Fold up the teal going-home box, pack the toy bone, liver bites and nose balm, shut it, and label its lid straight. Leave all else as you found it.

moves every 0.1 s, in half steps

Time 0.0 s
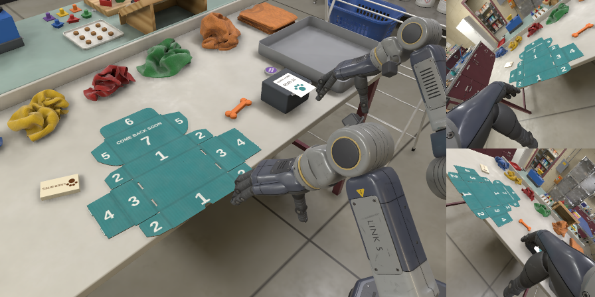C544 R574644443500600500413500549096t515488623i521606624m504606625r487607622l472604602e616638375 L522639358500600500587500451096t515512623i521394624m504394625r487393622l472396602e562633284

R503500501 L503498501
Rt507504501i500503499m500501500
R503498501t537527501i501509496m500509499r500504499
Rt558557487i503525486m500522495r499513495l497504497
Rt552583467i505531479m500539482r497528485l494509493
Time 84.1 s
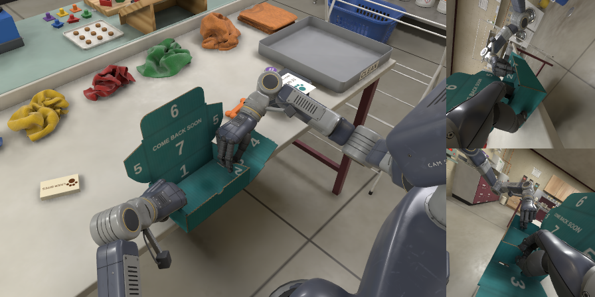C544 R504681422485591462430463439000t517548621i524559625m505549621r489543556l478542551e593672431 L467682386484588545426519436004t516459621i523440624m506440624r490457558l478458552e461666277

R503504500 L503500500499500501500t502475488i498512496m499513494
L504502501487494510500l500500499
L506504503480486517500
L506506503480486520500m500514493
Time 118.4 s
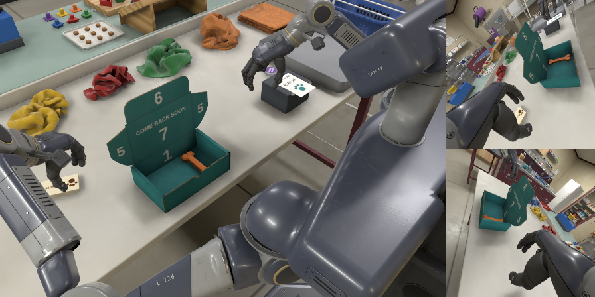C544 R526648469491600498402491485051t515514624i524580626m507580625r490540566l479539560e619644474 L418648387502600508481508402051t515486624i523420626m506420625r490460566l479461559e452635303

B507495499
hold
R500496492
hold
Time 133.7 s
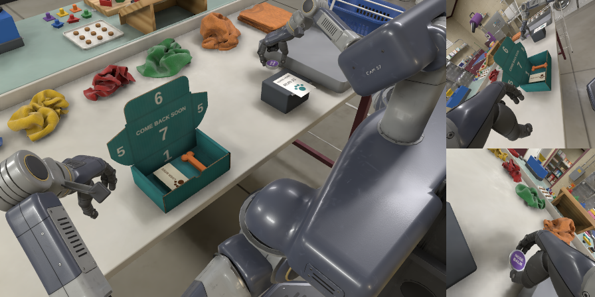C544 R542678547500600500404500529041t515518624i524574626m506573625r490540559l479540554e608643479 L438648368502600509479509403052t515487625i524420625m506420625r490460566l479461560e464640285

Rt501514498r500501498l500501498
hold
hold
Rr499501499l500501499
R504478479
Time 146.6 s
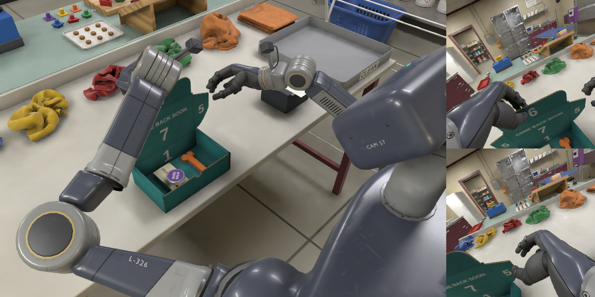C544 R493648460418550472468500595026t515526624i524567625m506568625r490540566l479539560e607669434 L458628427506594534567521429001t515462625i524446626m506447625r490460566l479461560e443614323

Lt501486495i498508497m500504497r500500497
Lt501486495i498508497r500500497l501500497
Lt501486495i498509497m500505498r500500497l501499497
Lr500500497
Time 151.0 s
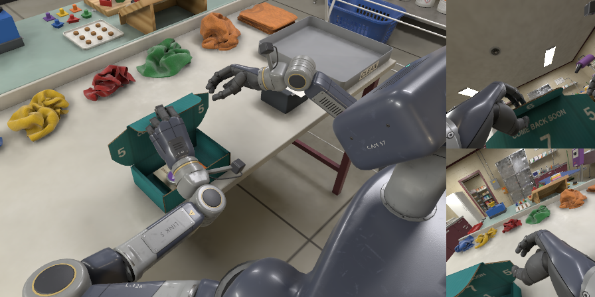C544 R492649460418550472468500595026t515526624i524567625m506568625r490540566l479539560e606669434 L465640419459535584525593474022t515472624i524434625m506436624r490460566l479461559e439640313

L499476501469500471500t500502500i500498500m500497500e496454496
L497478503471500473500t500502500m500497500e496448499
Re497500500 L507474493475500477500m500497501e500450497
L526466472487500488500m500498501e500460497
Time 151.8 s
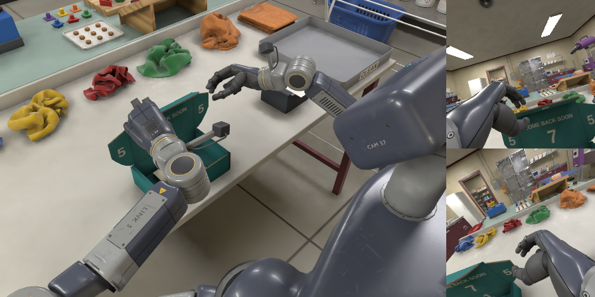C544 R492649460418550472468500595026t515526624i524567625m506568625r490540566l479539560e606669434 L458631408484563576562566458027t515474624i524433625m506432625r490460566l479461559e437630298

L408516467506500440500e510546403
L415528474505500442500e515544424
L421538482505500442500e516534444
L427544487503500440500
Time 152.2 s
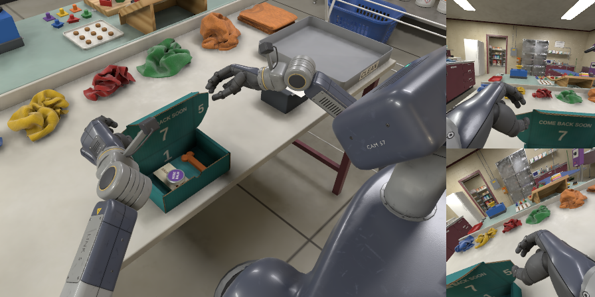C544 R492649460418550472468500595026t515526624i524567625m506568625r490540566l479539560e606669434 L440638404513561578585533460027t515474624i524433625m506432625r490460566l479461559e440639280

L433550490502502442500
L442554495502502445500
L456546497504500455500
L480524498500500476500
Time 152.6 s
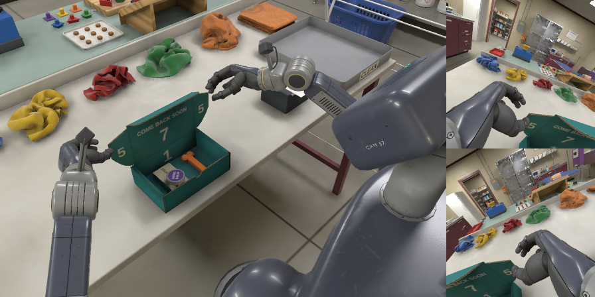C544 R492649460418550472468500595026t515526624i524567625m506568625r490540566l479539560e606669434 L429648403535550579591501459027t515474624i524433625m506432625r490460566l479461559e442645276

hold
hold
hold
hold
L503500500
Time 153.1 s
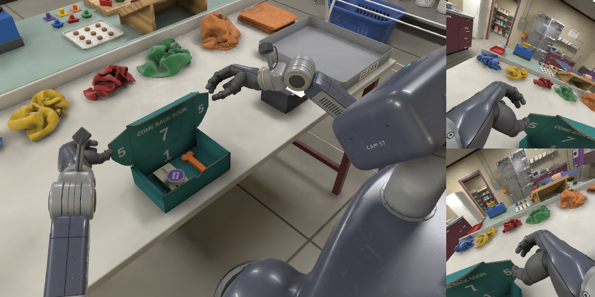C544 R492649460418550472468500595026t515526624i524567625m506568625r490540566l479539560e606669434 L429648403535550579591500459027t515474624i524433625m506432625r490460566l479461559e442645276

hold
L503500500
L503500500
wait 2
R491498486t500501500m500499500 L517498508t500499500i500501500m500501500e496494507
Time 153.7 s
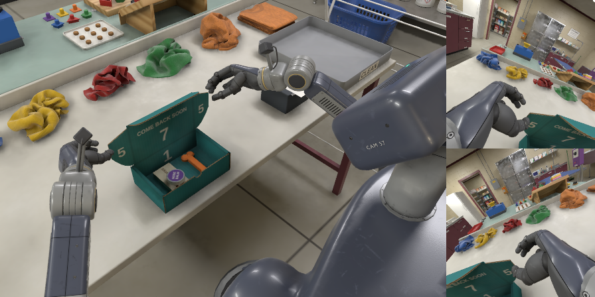C544 R492649460418550473468500595026t515526624i524567625m506568625r490540566l479539560e606669434 L430649403535550579591500459027t515474624i524433625m506432625r490460566l479461559e442645276

R479498475500498500500t500504500i500499500r500500499l500500499 L530498517t500496500e494496516
R475498471t500501500r500500499l500500499 L538498521t500499500e492500523
R476500473500498500500t500505499i500498500m500498500 L535500518t500495499i500502500m500502500r500500499e494502524
R485500484t500502500m500497500r500500501 L522500512t500498500i500502500m500502500r500499500
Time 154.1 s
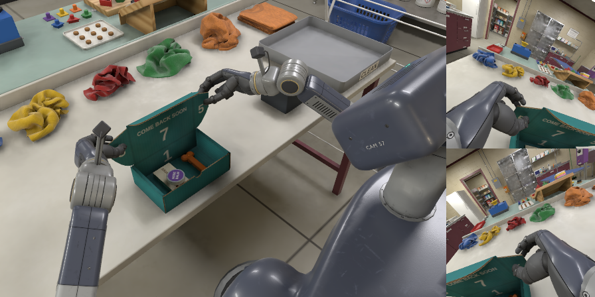C544 R486649454419550471467500594021t515530624i524566625m506566625r490540566l479539559e602668435 L437649408535550579591500459022t515471624i524434625m506434625r490460566l479461559e441645280

R497498494t500503500i500496500m500496500r500500501l500500501 Lt500496500i500504500m500504500r500499500
Rm500496500 Li500504500m500504500r500500501
Rt500503500i500496500m500496500 L501498499t500497500i500504500m500504500
Rt500503500i500496500m500496500 Lt500497500i500504500m500504500
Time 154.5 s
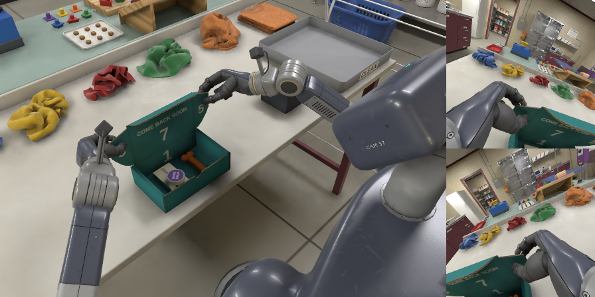C544 R486649454418550471467500594014t515532624i524562625m506561625r490540566l478539560e602668436 L437649408535550579591500459014t515467624i524439625m506438625r490460566l479461559e441645281

Rt500503500i500496500m500496500 Lt500497500i500504500m500504500
Rt500503500i500496500m500495500 Lt500497500i500504500m500504500
Rt499503500i500496500m500495500 Lt500497500i500505500m500504500
Rt499503500i500496500m500495500 Lt500497500i500505500m500505500
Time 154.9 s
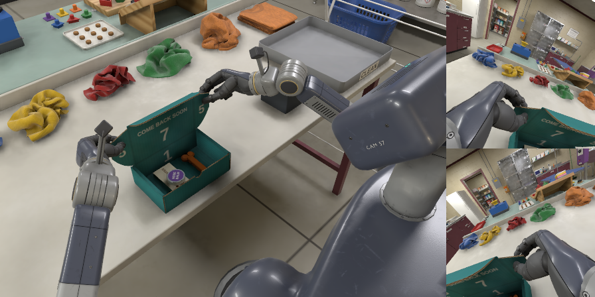C544 R486649454418550471467500594006t515536624i524557625m506556625r490540566l478539560e602668436 L437649408535550579591500459006t515464624i524444625m506443625r490460567l479461559e441645281

Rt500503500i500496500m500495500 Lt500497500i500505500m500505500
Rt500499500i500495500m500500499 Lt500496500i500505500m500501500
Ri500495500m500501499 Lt500496499i499502499m500502499r500500499
Rt501508497i499497498m500495497r500500499l501500499 Lt501488495i498505497m499506496r500500497l500500498
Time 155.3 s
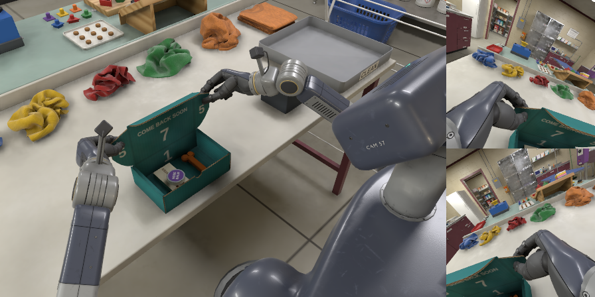C544 R486649454418550471467500594003t515536624i524551626m506556625r490540566l478539560e602668436 L437649408535550579591500459001t515462624i524448625m506444626r490460566l479461559e441645281

Rt502517494i498495497m499490496r500500497l501500497 Lt502481491i497508495m499511494
Rt503523491i498493496m499488495 Lt502480491m499511494r500500497l501500497
Rt502521492r500500497 Li498508497r500500497
Rr500500497l501500497 Lt503482493i499509497r500500497l501499498
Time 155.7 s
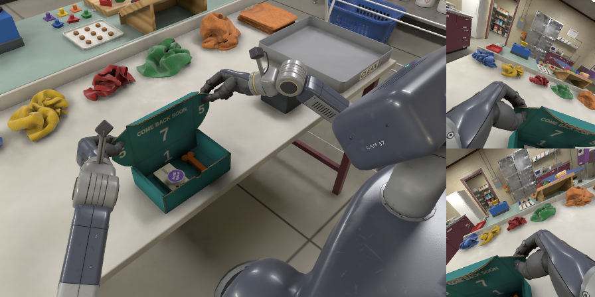C544 R486649454418550471467500594000t515539623i524551624m506554625r490540563l479539557e602668436 L437649408535550579591500459000t515460623i522448624m506445625r490460562l479461556e441645281

Rt502519492m499489494r500500497 Lr500500497l500500498
Rm499488494r500500497 Lr500500497l500500498
Rr500500497l500500498
Li497508496r500499497l500499498
R504500498500504500500r500501497l500500498 L504498496500496500500
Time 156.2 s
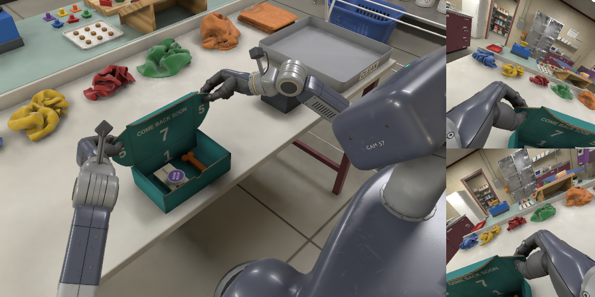C544 R486649454418550471467500594000t515539623i524551624m505554625r490540559l479539554e602668436 L437649408535550579591500459000t515460623i524449625m506445625r490460559l479460553e441645281

R511500485500522500500 L515502490500476500500
R516502471500544500500 L528502482500456500500r500499498l500499498
R514502464500550500500r499501499l500501499 L535502483500450500500e494518551
R507502460500548500500 L539502490500452500500e490504575
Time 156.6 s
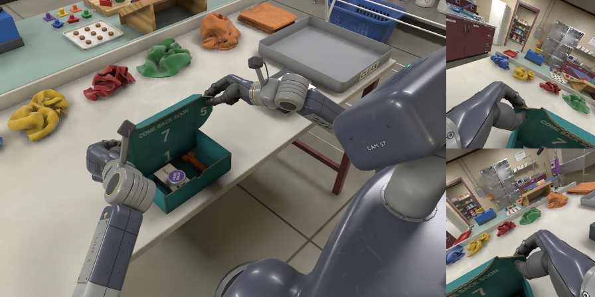C544 R489649450414550494493500600000t514540623i524551624m505555626r490541557l479540552e597671435 L441649405513550585599500485000t514460623i523449624m506444625r490459556l478459551e440649287

R498502455500544500500 L548502498500456500500m499512494r499498499l500499500e490496594
R491504448499538499500t503517493m500486493r500501499l500501499 L553504505501462499500e496488608
R485506448500528500500 L553506511501472499500
R483506451500518500500i497490495m499489494r500501499l500501499 L550508514500482500500t501484493i498512495m500509496
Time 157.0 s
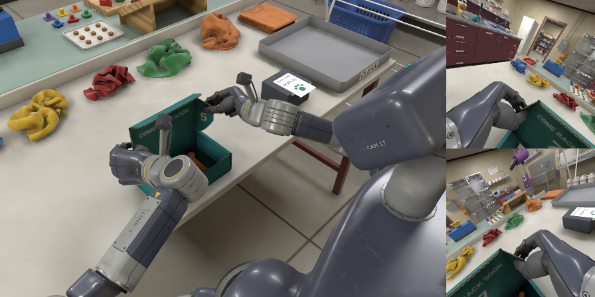C544 R489650442416550520523500597000t516539623i524553625m507552624r490542556l478541551e581669436 L448649405487549586599500515000t516460623i523446625m505447624r490457556l478458551e439648306

R491514456500512503500m498491495r500502499 L547516505500492500500
R505526456500508506500t500519492i497490496e483512489 L545526490504502501500t499482492i498512495m500508496
R514536458502510507500 L540536483507508501500t500481491
R514540464503514508500 L533542485508512500500
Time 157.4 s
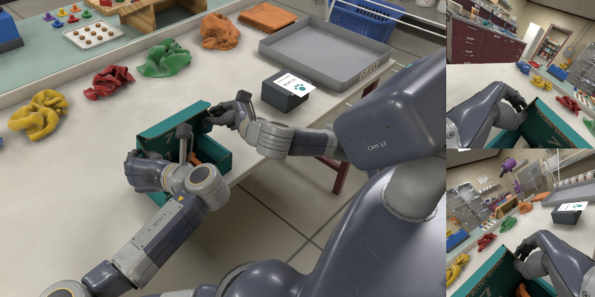C544 R491653436416545532536500593000t516539623i524555625m506554625r490543556l478541551e576672433 L454652402481545587598501521000t517460623i524444625m506445625r490457556l478458551e440651310

R513538474502512507500t499518493i497487495m499489494 L524542486507516498500e511548453
R511532483500510503500e498528479 L515536490504516498500t501483493i497511496e514546447
R505522491500506500500e498522482 L510524495501512499500t501492498i499505499m500505498e510530463
R500514494 L507514498t500499500i500499500m500499500
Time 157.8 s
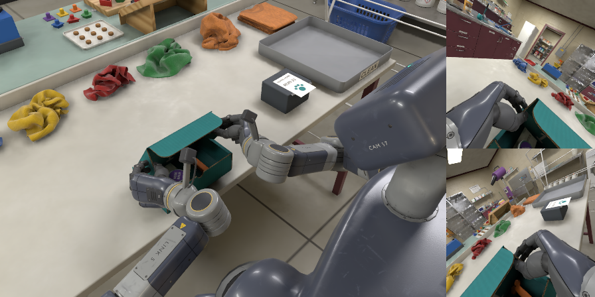C544 R495658433418539541545500589000t515539624i523554625m505552624r490543556l478541551e575677429 L457658398487539591599501514002t517462624i524444625m506445625r490457556l478458551e442659301

Lt499500499i500498500m500498500
Lt499501499i500497500m500496500
Lt499502499i500497499m500496500
Lt499510500i500491499m500490500r500501502l500501501
